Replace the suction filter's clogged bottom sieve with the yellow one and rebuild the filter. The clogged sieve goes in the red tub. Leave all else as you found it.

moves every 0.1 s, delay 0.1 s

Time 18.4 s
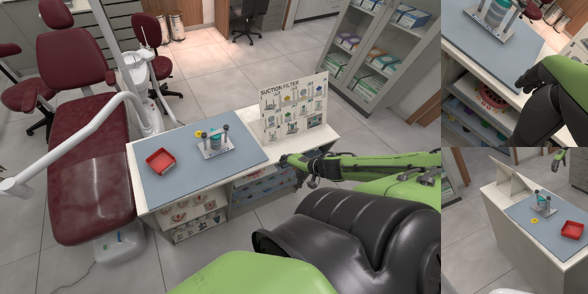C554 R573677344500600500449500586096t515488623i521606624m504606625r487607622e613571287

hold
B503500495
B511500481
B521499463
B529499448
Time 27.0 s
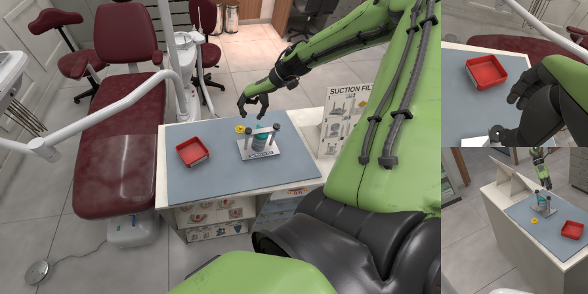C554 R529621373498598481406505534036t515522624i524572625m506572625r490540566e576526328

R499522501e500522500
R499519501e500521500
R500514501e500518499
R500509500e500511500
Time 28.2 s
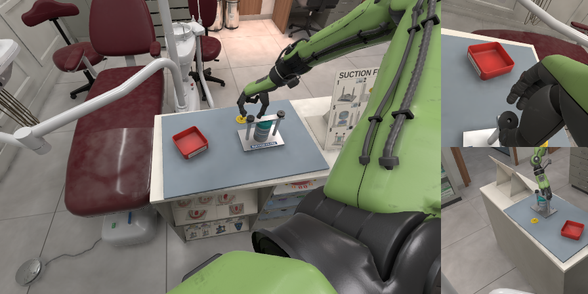C554 R529620373498598481406504533036t515522624i524572625m506572625r490540566e577524328

R499507500e499508500
hold
hold
hold
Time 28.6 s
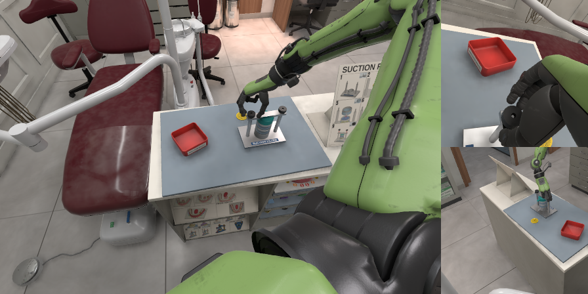C554 R529619373498598481406504533036t515522624i524572625m506572625r490540566e576524328

hold
Rt500503501i500496500m500496500
R500500500500499500500t500504501i500495500m500495500
Rt500504500i500495500m500495500
R500500500500499500500t500505500i500495500m500495500
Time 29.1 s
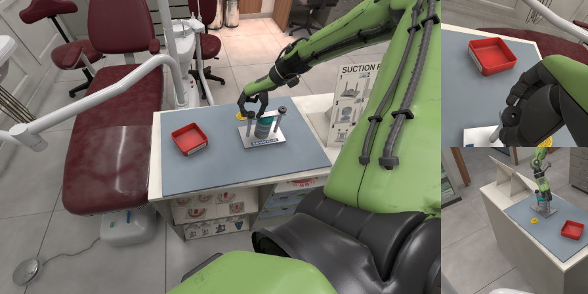C554 R529619373498598481406504532028t515525625i524567625m506569626r490540566e576524328

R500500500500499500500t500505499i500498500m500497499
R500500500501499500500t502520494i499492497m500490496r500501498
R501501499501498500500t503533486i498485494m499483492r500500497
R500500499501496499500t504533485i498485494m499482491r500500497
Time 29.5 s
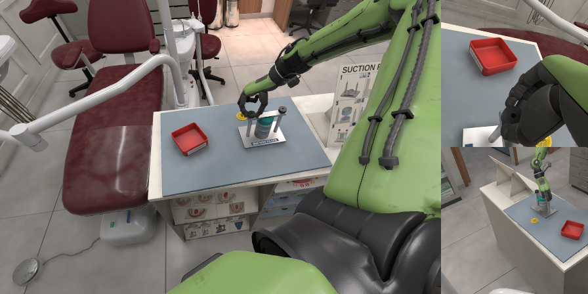C554 R529619373498598482405504530021t515530624i524564625m506569626r490541564e576524328

R499500499505487498500t504534484i497484494m499479490r500500497
R499500498509476497500t505535483i497484494m499478490r500500497
R499499497510468496500t503533484r500500497
R499499497510462496500t502531486i498485495m500480491r500501497
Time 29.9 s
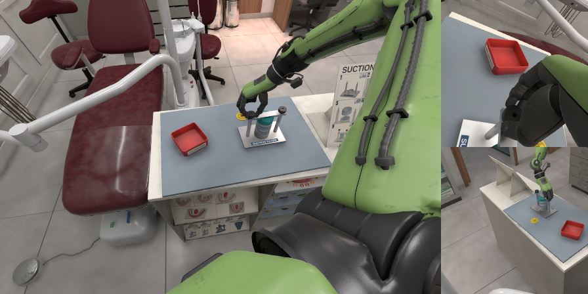C554 R529620373505600492400505506019t517532623i523563624m504568625r490540561e574523329

R499500498508461497500t501528488i498487496m501482492r500501497
R499500499505462497500t500525490i498489497m501485494r500501497
R500500500502463497500t499522491i499491497m501488495r500501498
R500500500499465498500t499519493i499493498m501490496
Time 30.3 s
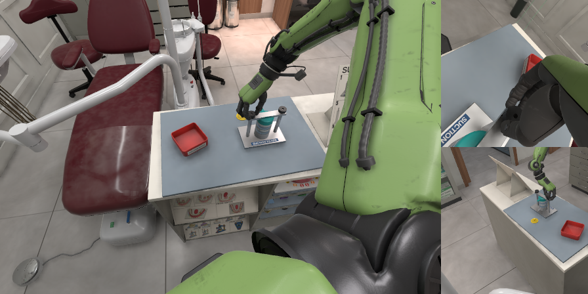C554 R530619373509599507414511451018t517531623i523563624m505565625r490542557e563521333

R500500501497466500500t498517494i499494498m501491496r500501499
R501500501497466503500t498516495i499495499m501492497r500501499
R501500500498469506500t497515495i499495499
R501500501498474508500t498517494i499494499
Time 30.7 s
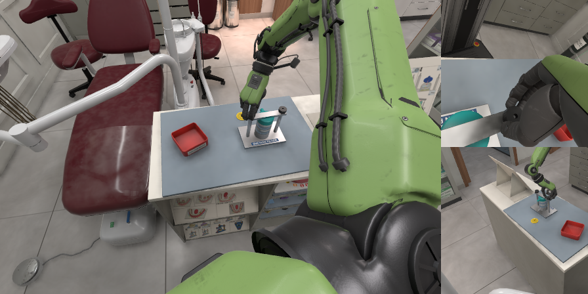C554 R530619373502600506450506414019t516531624i523563624m506566625r490543556e550525338

R500500500499484505500t499519493i499494498m500491496
R499500500t499521493i499491498m500488496
Rt499522492i499490497m499487495
Rt500523492
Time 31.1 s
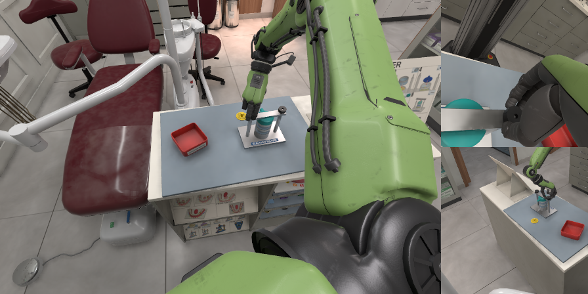C554 R530620373494600504467502406018t515531623i523562625m507566625r490543556e546528340

Rt499518494i499493498m499490496
Rt500506499i500498500m501497499
R499500500501502499500t500499500i500501500m501501500
R498499499501512496500t500498500i500503500m501503500
R498498499502523493500t499497500i499504500m500504500
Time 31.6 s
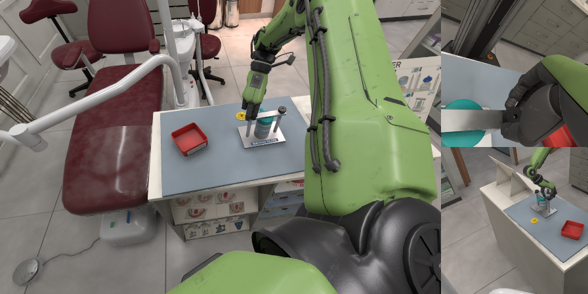C554 R530619373495600504466502406020t516529624i524563625m507566626r490543556e546528340

R499497499503530493500t500497500i499504500m500504500
R499497499503533495500t500495500i500506500m500504500r500498504
R500498499502533498500i501505500r500499505
R500499499502533501500r500499505
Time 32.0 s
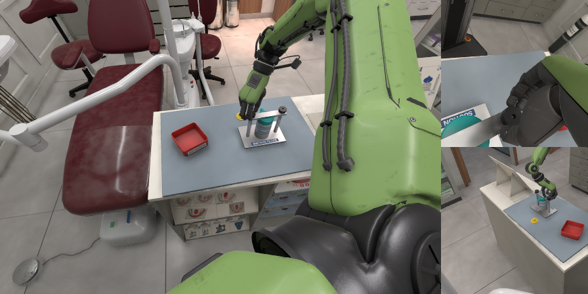C554 R530619373508599507427511433031t515524624i523569625m507572625r490542558e556522336

R500500500500535502500r500499506
R500501501497537503500r500499505
R500500501493539503500r500499504
R500499502489540503500
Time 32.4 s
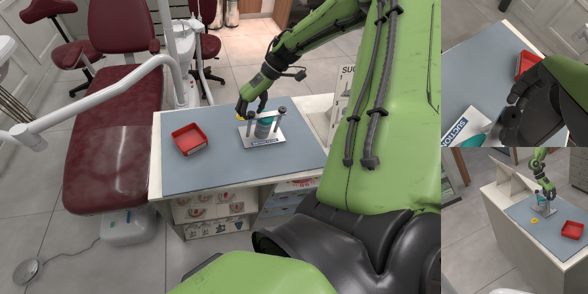C554 R530619373508600502404508473034t515523624i524572625m507572625r490541564e567521332

R500500502488538504500
R501502502488532504500
R501502501493519502500
hold
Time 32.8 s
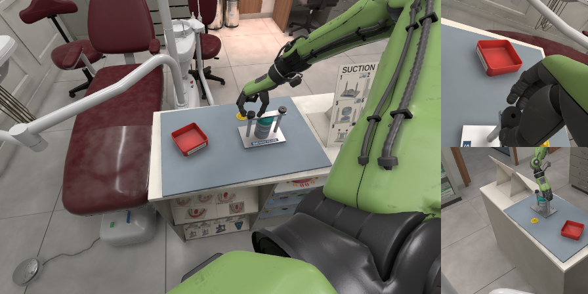C554 R529619373499598482404504528035t515522624i524572625m507572625r490540566e576524328

hold
Rt500503501i500497501m499495500
R500500500t500504501
R500501500t500504500i500496500m500495500
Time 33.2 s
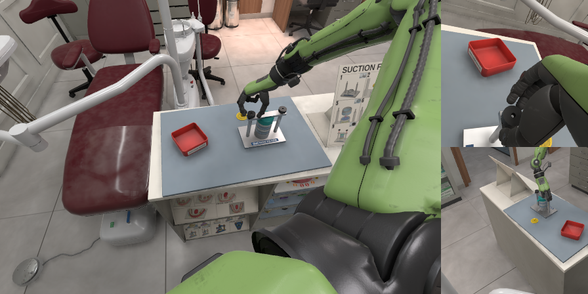C554 R530619373497598481406504533032t515524624i524570626m506570626r490540566e577524328

R500501500500499499500t500505500i500494500m500495500
R499501499500498499500t501512497i499493498m500494498r500500499
Rt502527490i498486495m499486494r500500497
R500501499501498500500t503532486i498485494m499485493
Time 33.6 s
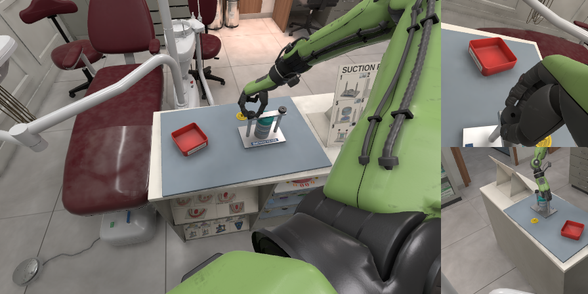C554 R529619373498598481405505531021t515529624i524564625m506566625r490540565e576524328

R500500499502496500500t503528489i498488496m500487495r500500497
R500500499505487498500t503530487i498486496m500485494r500500497
R499500498508477497500t502523491i498490497m500488495
R499500497511468496500t500516495i499492498m500491497r500500497
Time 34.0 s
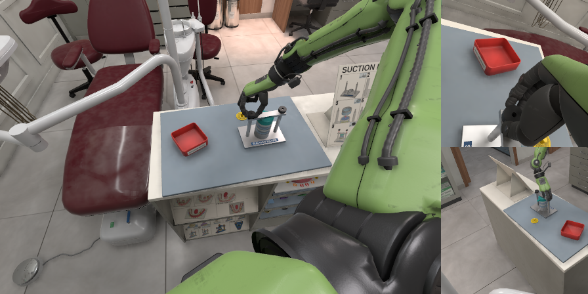C554 R529619373502599487402505518018t516531624i523564625m506565625r490540561e574523329

R499500497511461497500t500515495i499493498m500492497r500501497
R500500497508460497500
R500500498505462497500t500510497i499496499m500494498r500501498
R500500499502464497500t500511497r500501498
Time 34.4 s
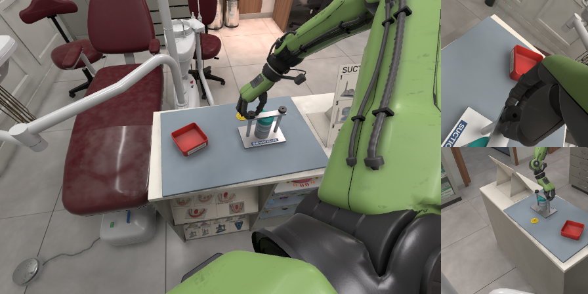C554 R530619373509600505408510463019t515531624i523563625m506566625r490541558e563521333

R501500500499465498500t501515495i499495499m500492497
R501501500497466500500t501513496i500496499m500493498r500501499
R501501501497466503500t501515495i500495499m500492497r500501499
R501500501498469507500t501518494i499494498m500491497
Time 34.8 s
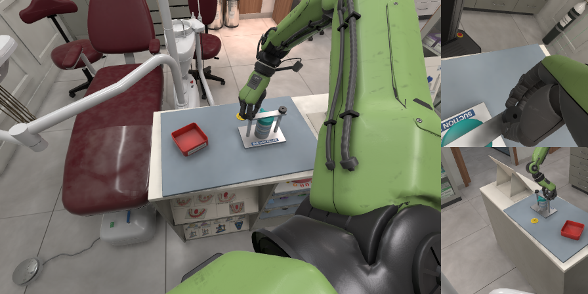C554 R530619373505600507439509421019t515530624i523563625m506565625r490542556e550525338

R502500500498474508500i499494498
R501500500499484505500t501520494i499492498m499489496
hold
hold
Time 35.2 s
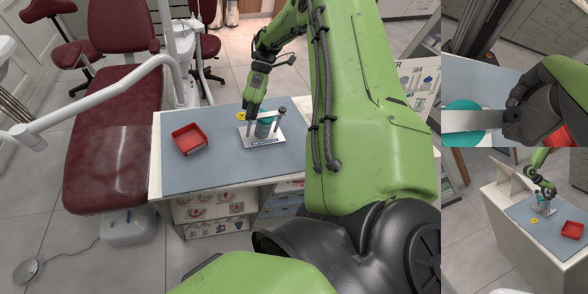C554 R530619373494600504467502406019t515530624i524563625m506565625r490543555e546528339

Rt501518494i499493498m500490496
R500500499500500500500t501513496i499495499m500493497
Rt500504499i500498500m500498499
R500500499500502499500t500499500i500501500m500501500
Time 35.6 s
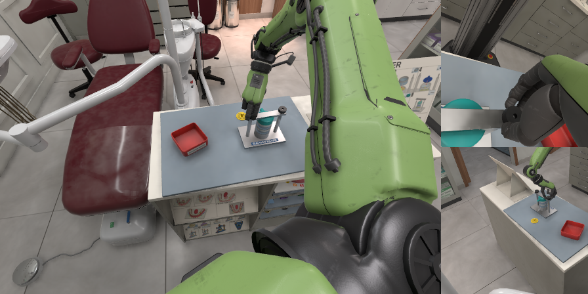C554 R530619373494600504467502406019t515530624i524563625m506565625r490543555e546528340

R499499499501512496500t500498500i500502500m500502500
R498498499502523493500t500497500i500504500m500503500
R499497499503529493500t500497500i500505500m500504500
R499498499503532495500t500495500i500506500m500504500r500498505
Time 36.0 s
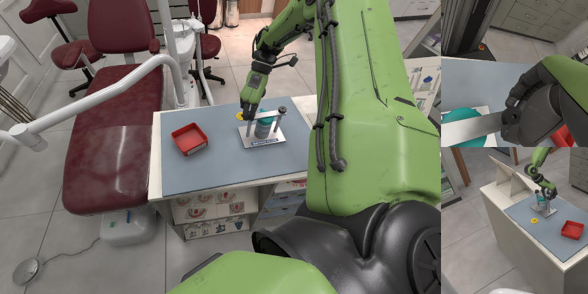C554 R530619373505600507441508419026t515526624i524567625m506569625r490543555e551524338

R500498499502534498500r500499505
R500498500502534501500i500503500r500499505
R500500500500535502500r500499506
R500501500497537503500m501501500
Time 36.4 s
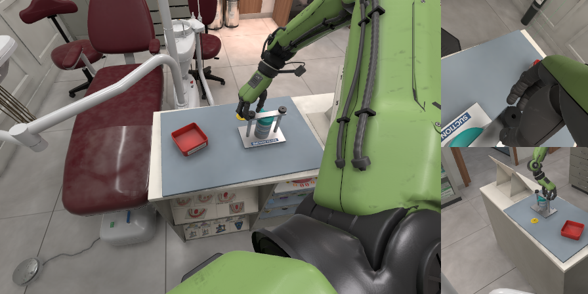C554 R530619373509600505409510460034t515522624i524571625m506571626r490541562e563521333

R500500501493539503500r500499504
R500499502489540503500
R500500503488538503500
R501502502489532503500
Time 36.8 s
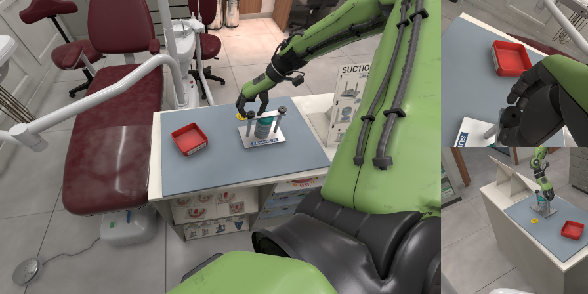C554 R529619373502599487402504517035t515522624i524571625m507572626r490540566e574523329

R501502501493519502500
R500500500
hold
hold
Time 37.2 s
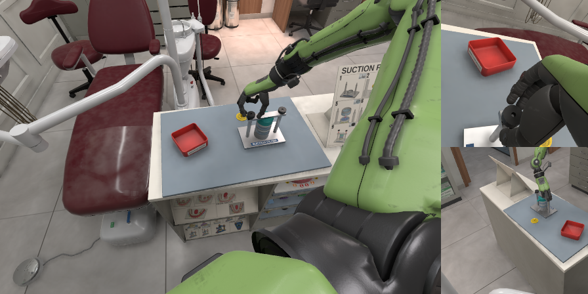C554 R529620373498598481406504533035t515522624i524571625m507572626r490540566e577524328

hold
R500500500
Rt500504500i500496500m500494499
R500501500
Rt500504500i500496500m500495500
R499501500500499500500t500504500i500496500m500496500
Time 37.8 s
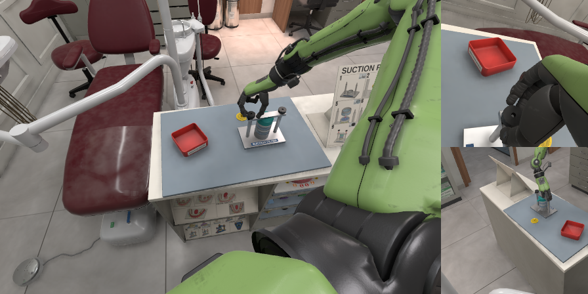C554 R530620373498598481406504533028t515525624i524569625m507568625r490540566e577524328

Ri500496500m500501500
R500501500501499500500i500499500m500498500
R500500499501498500500t502521493i499492497m499490496r500500498
R500500499501498499500t504536484i497483494m499481492r500500497
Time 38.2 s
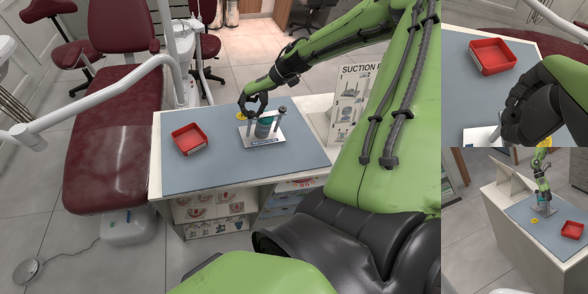C554 R529619373498598482405504531023t515528624i524565625m507566625r490540566e576524328

R500500499503492498500t505539480i497481492m499480490
R499500499507482498500t504535484i497483494m499481492r500500497
R499500498510472497500t502527489i498486496m499484494r500500497
R499499497511464496500t501521493i499490498m499488496
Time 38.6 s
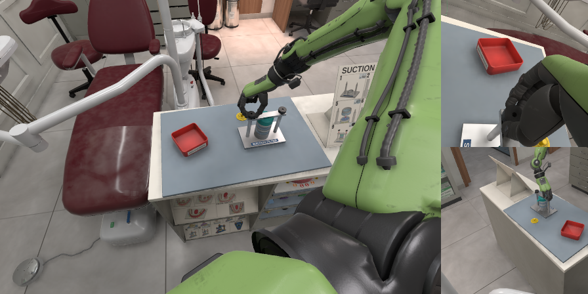C554 R529619373503599489401504513018t516531624i523563624m507565624r490540562e573522329

R500500497510460496500t500517494i499492498m499490497r500501497
R500501498506461497500t500513496i499495498m499492497
R500500499503463497500t500509497i500497499m500494498r500501497
R500500500500464498500i500498499
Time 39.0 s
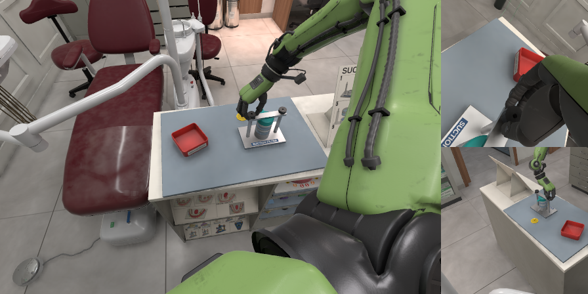C554 R530620373509599505408510463019t515530624i523563625m506565625r490541559e565521333

R501500500498465500500t500508498r500501498
R501500501497466502500t500511497i499497499
R501500501497468505500t501514496i499495499m500492497r500501499
R502500501498470508500t501519494i499493498m500490496
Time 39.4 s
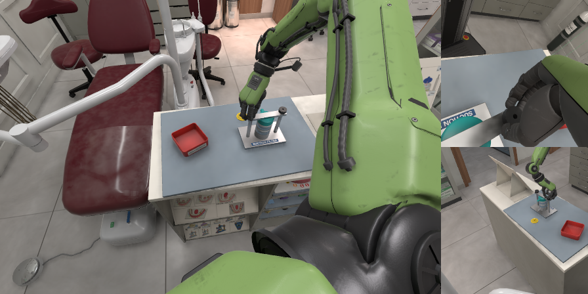C554 R530620373504600507444508417020t515529624i523563624m506565625r490542556e549526338

R501500501498478507500t501515496i499495499m500491497
Rt501515496r500501500
R500500500500498501500t501517495i499494499m499490496
Rt500514496i500495499m500491496
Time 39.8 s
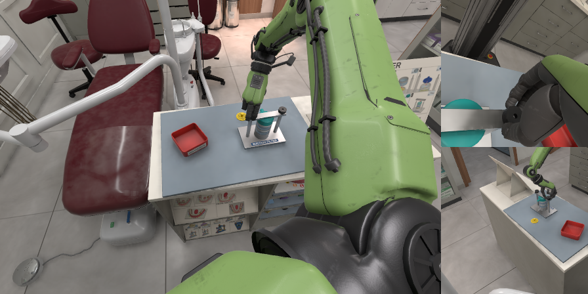C554 R530620373494600504467502406019t515530624i523563625m506565625r490543556e546528340

Rt500512497i500496499m500492497
Rt500506498i500498499m500496498
Rt501500500i499500500m499500500
R499500499500507497500t500499500i499502500m500502500
